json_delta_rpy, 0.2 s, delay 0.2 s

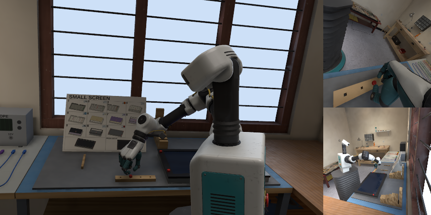R 434 -309 861, -1 0 -100, 25 97 0, 10, tips 18 29 107, 18 65 108, 7 43 75, -10 40 66, -21 39 60. Base. Camera -15 669 1433, 32 -91 -25, -93 -35 8

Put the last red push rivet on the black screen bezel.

{}
